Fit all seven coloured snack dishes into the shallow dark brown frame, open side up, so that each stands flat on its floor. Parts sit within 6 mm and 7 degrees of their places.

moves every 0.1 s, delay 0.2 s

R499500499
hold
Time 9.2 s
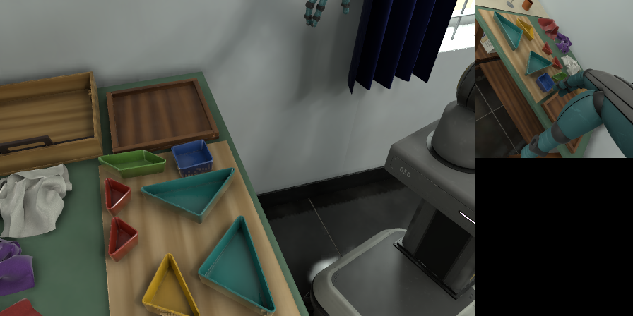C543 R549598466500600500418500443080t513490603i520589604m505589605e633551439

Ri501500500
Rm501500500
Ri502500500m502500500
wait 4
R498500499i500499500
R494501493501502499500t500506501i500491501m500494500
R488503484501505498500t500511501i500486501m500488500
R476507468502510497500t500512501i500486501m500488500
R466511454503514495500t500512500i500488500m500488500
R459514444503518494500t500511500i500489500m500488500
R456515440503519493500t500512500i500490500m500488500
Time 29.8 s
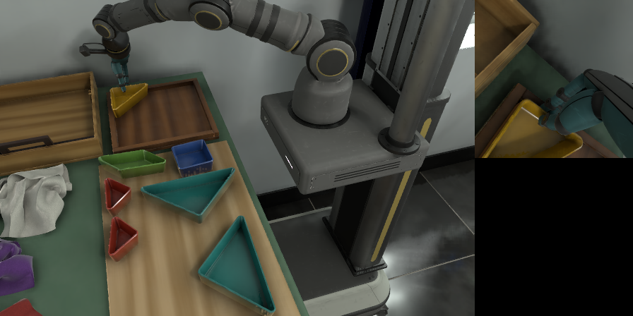C543 R418666499507594468486533593002t513529605i520542605m505545605e488587457

Rt500493499i500514499m500508500
R500499500t500493500i500512500
Rt500496501i501511499
R500499500t500500501i500507499
R500496500t500502500i500505499
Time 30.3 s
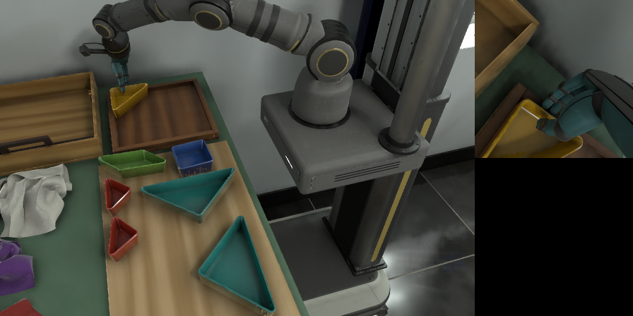C543 R418666499507594468486533593017t513523604i520552605m505553605e488587457

R500490500i500504500
R500482500i500500501
R501476499i500498501
R505474494500499500500
R511475487i500498500
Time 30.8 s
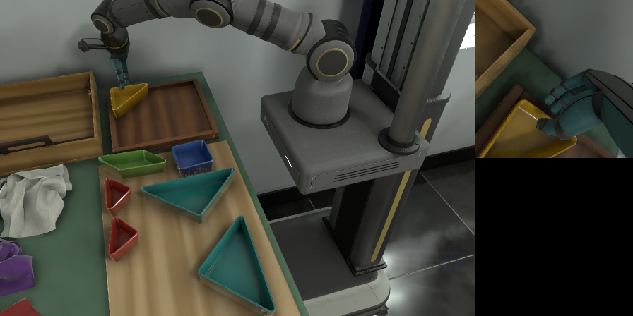C543 R419661499507594468486533593019t513524604i520557605m505554605e489585457

R522481473499497500500
R532488461499496500500
R540495452499495500500
R544498448499495500500e536464469
R544500447498495500500
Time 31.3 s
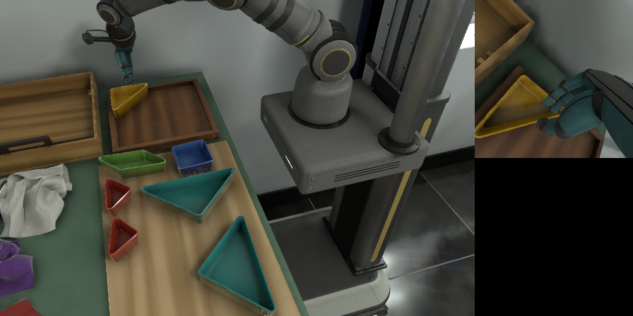C543 R427653488508594467482534592018t513524604i520555605m505554605e496573450

R544500447498495499500
R544500447498495499500
R544501447499494499500
R544502447499494499500
R543505448499495499500
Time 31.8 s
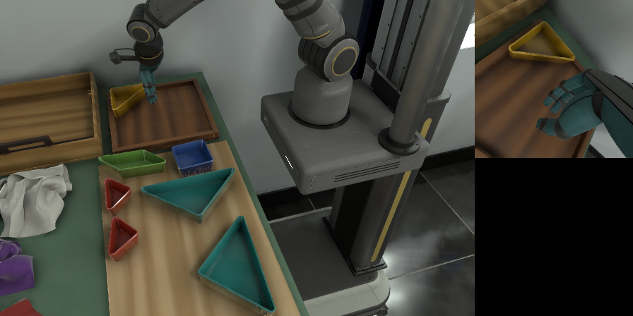C543 R447653464510594466475535590017t513524604i520555605m505554605e513558439

R540507452498495500500
R536510457498496500500
R527511468499497499500
R518511478499498499500
R509507489
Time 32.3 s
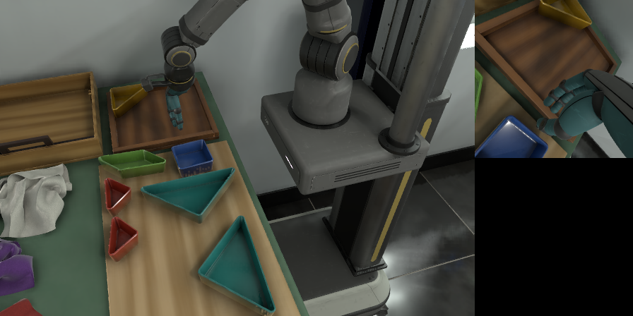C543 R465655444512593465468537587017t513524604i520555605m505554605e529550438

R503503496
hold
hold
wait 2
R499500501
hold
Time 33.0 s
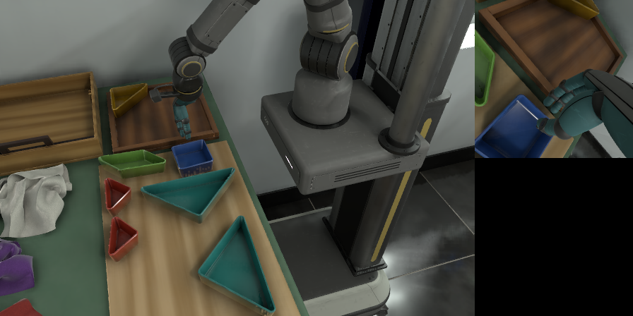C543 R469658439513593465467538586017t513524604i520555605m505554605e531550437

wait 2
R499507501
R499515501
R499521501
R499522500
R500518500
R500513500
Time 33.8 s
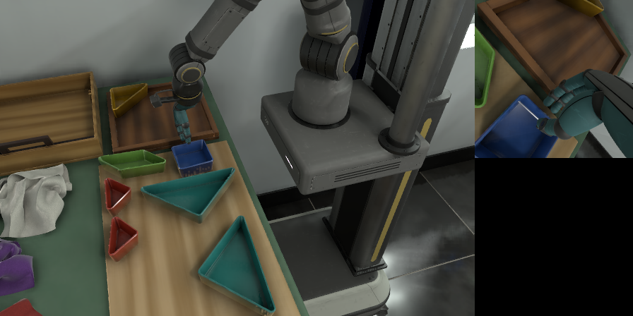C543 R469662439513593465467538586017t513524604i520555605m505554605e528552435

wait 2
R499500501
hold
Rm501501501
Rt500502500i500497500m500499501
Rt500504500i500495500m500496500
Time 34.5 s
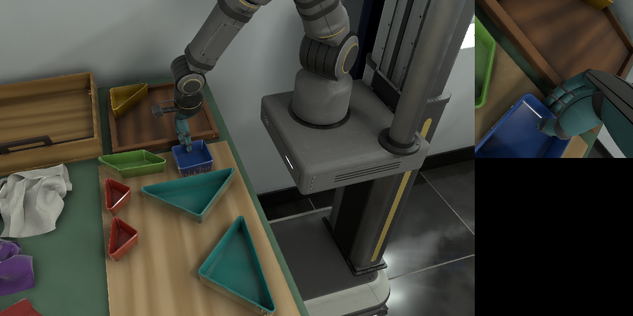C543 R469668439513593465467537587017t513524604i520555605m505553605e525554432

Ri500495500m500495500
R500500500t500504500i500495500m500495500
Rt500504500i500495500m500495500
Ri500494500m500495500
Rt500504500i500494500m500495500
Ri500497500m500499500
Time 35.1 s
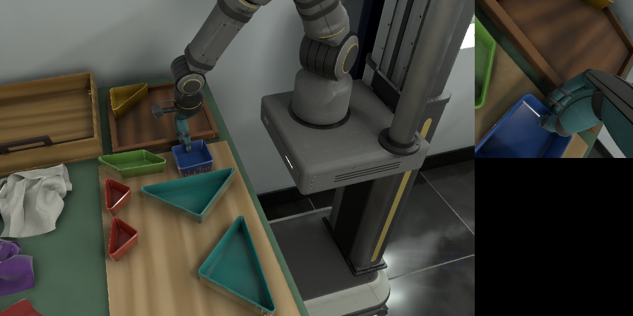C543 R469668439513593465467538586006t513529604i520548606m505547605e525554432

Rt500507498i499496498m500497498
Rt501514494i498493496m499494496
R500499500t502520491i498492496m499492495
R500494500
R499488501t502520492i497490496m500491496
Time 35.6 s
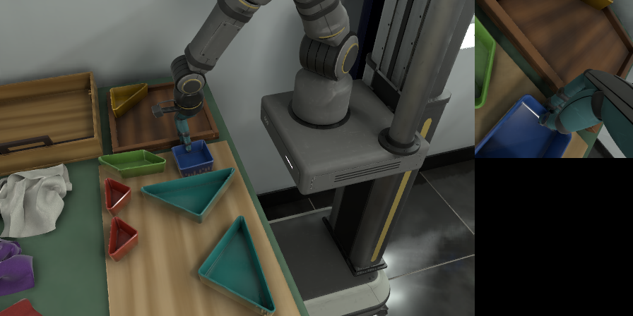C543 R469668439513593465467538586001t513531605i520544606m505544605e525554432

R499479501t502519492
R500473501m499491496
R500472500
R500477500
R499486500
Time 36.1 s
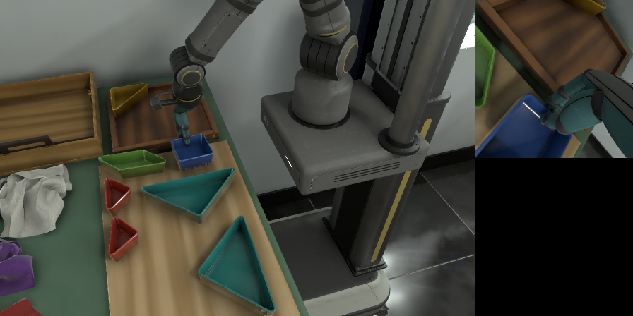C543 R469661439513593465466537586000t513532604i519544606m507544605e529551435

hold
hold
hold
R496494507500502500500
R492490516500505500500
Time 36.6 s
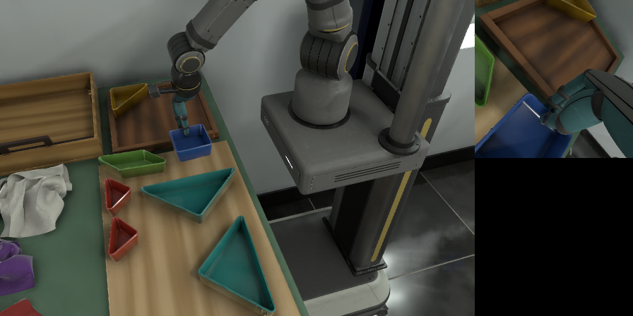C543 R469656439513593465467537587000t513532604i519544606m505544605e532549439

R484489532501512500500
R478493545501517500500
R474497556501521500500
R474499560501523500500
R476499562501525500500
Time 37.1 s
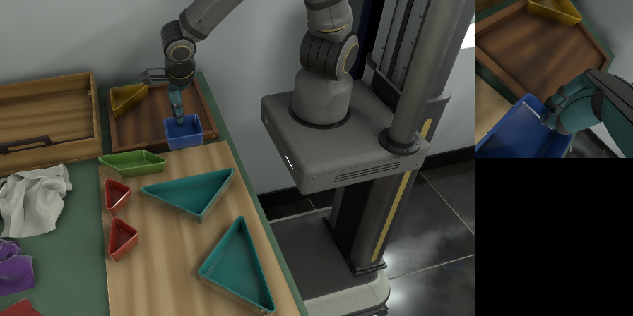C543 R465653446510593465475537590000t513532604i519544606m505544605e530550439

R478500563501525500500
R480501564501525500500
R483502564501525500500
R487504560501525500500
R490506554502522500500
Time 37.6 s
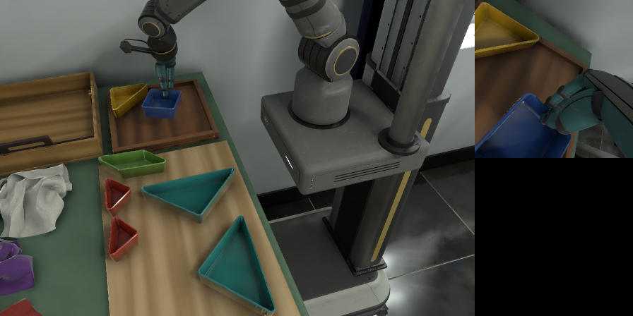C543 R453653476496594465513535593000t513532604i519544606m505544605e514557439

R494507541501517500500
R496506527501511501500
R498504513501506501500
hold
R500500501
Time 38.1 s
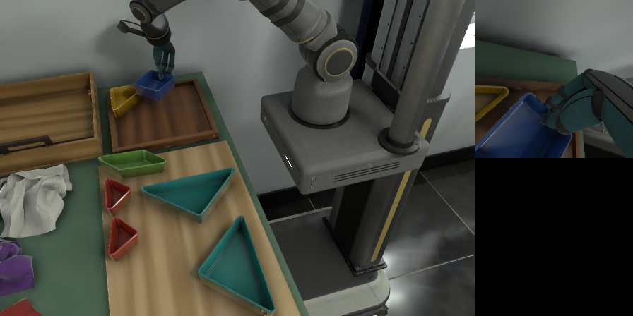C543 R448655497486594469540534585000t513532604i519544606m505544605e501567446

hold
hold
R500504500500499500500
R500509499
R500515500500499501500
R499518501
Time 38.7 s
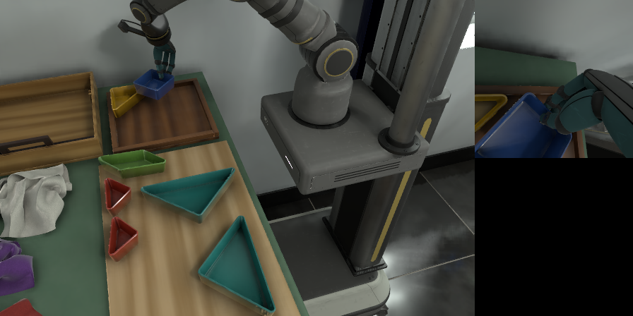C543 R448656499485594470543533584000t513532604i519544606m505544605e501567446

R498519502
R498518501
R498514500
R499510501
hold
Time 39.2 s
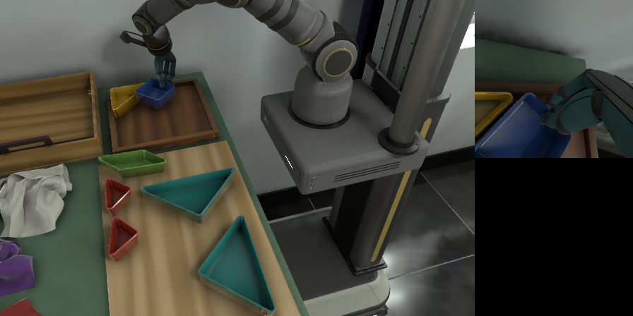C543 R447663500484594470542533585000t513532604i519544606m505544605e498571447

hold
hold
Rt501515495i499493497m499494497
Rt500505498i500497499m500498499
Rt500499500i500501500m500501500
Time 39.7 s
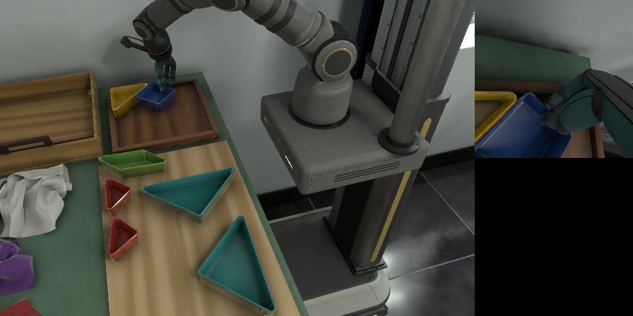C543 R447667500484594470542534584000t513532604i519544606m505543605e496572447

R500499499t500499500i500501500
Rt500499500i500502500m500502500
R500499500t500498500i500502500m500503500
Rt500495500i499507500m500508500
Rt500493500i500509500m500508500
Rt500496500
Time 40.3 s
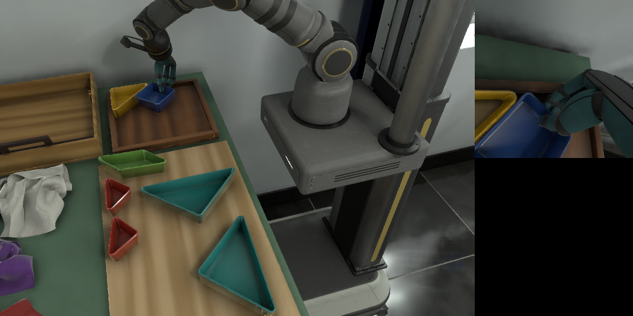C543 R447667500484594470542534584006t513528604i519547606m505547605e497572447

Rt500499500i501503499m500503500
R500497500
R500492500
R500484500
R500476500
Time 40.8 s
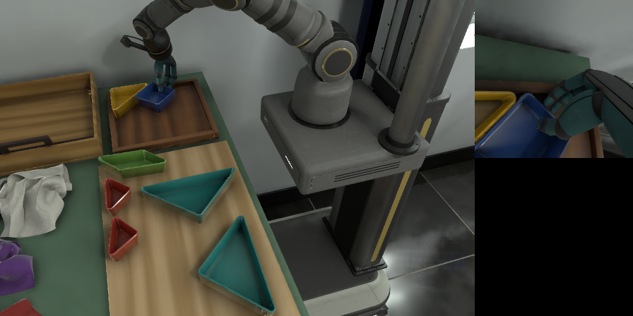C543 R447666500484594470542534584017t513524604i520554605m505554605e497572447

R499472496501498499500
R498473490501494499500
R495478477501485499500
R492485461502475499500
R490492448503467499500
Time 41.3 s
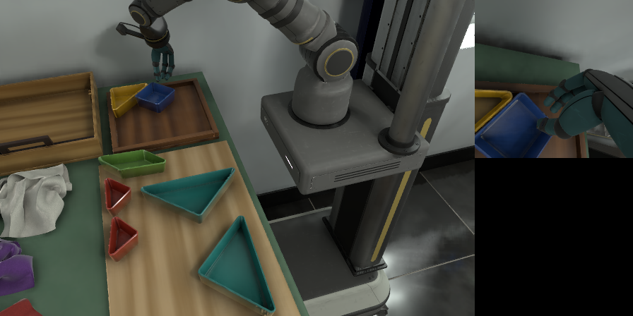C543 R447657498486595471539533586017t513524604i520554605m505554605e501567445

R489497440503463499500
R488499438503461500500
R488500438503461500500
R488500438503460500500
R489500438503461501500
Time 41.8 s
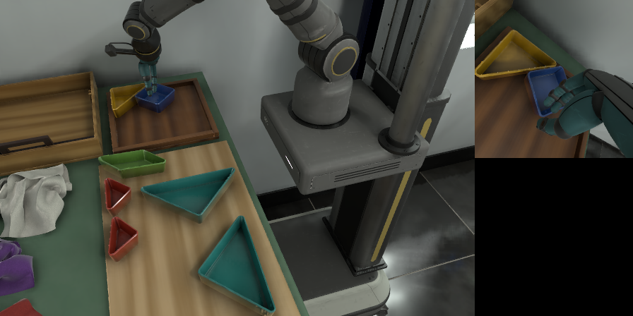C543 R443653476501596471494529596017t513524604i520554605m505554605e509561438

R489500438502461501500
R489500437502461502500
R489499437502461502500
R489499437502461502500
R489499438501461502500
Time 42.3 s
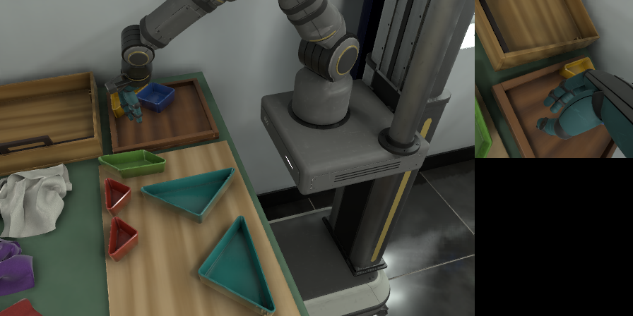C543 R438653445516597483434523571017t513524604i520554605m505554605e516558433

R490500438501461503500
R490501438500461503500
R490503438500461503500
R490505441500462503500
R491508445499465503500
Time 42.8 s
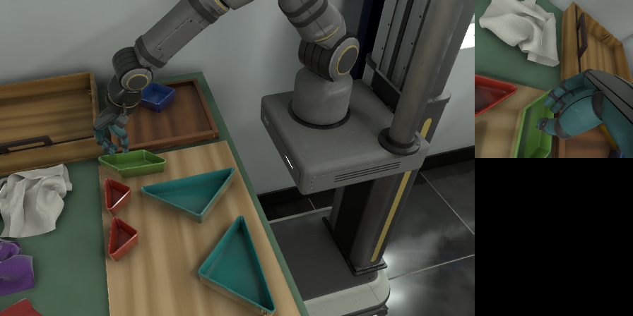C543 R434653416519598497404519520017t513524604i520554605m505554605e516559431

R493510455499472503500
R494511469499480502500
R497509483499488501500
R498505493
hold
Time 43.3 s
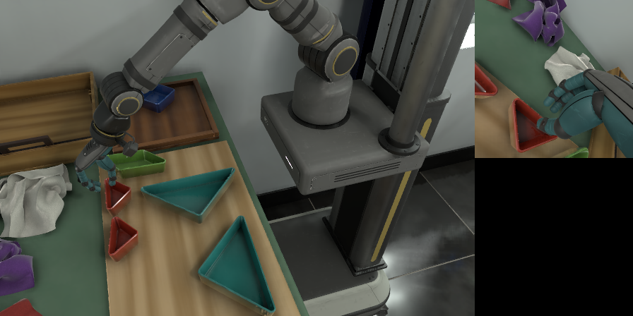C543 R431657396515599505404515475017t513524604i520554605m505554605e509564430

hold
hold
R500506501
R500513502500500499500
R500518502
R499519501
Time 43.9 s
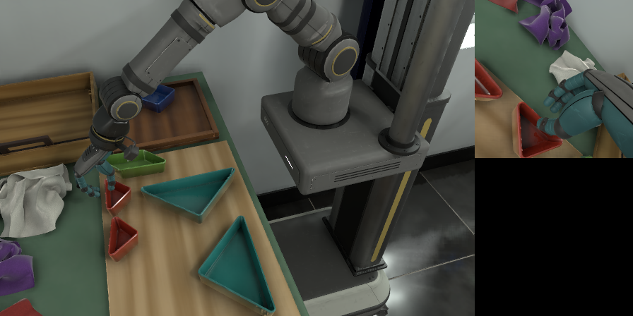C543 R431659395514599504405515472017t513524604i520554605m505554605e508565430

R499515500
R500512501
hold
hold
hold
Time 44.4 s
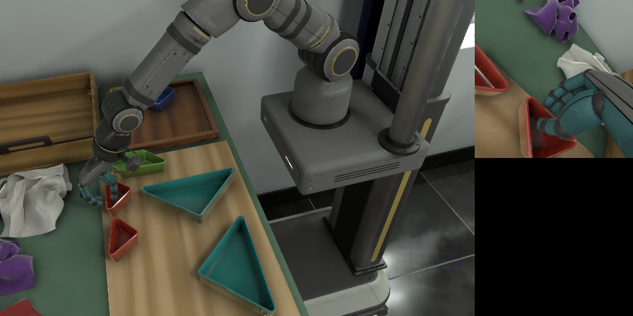C543 R431666395515599504405516472017t513524604i520554605m505554605e505569429

R500500500
hold
Rt500503500i500499500m500498500
Rt500506500i500497500m500495500
hold
Rt500505500i500496500m500495500
Rt500505500i500496500m500495500
Rt500505500m500495500
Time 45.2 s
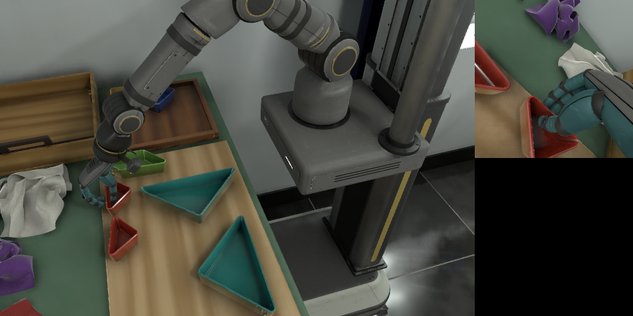C543 R431667395515599504405516472010t513529605i520552605m505551605e505569429

Rt500505500i500496500m500495500
Rt500500499i500496501m500500499
R500499501t500499499i500496500m500500499
R500494501t500501499i500497500m500498499
R500488501t501510498i499498499m500495499
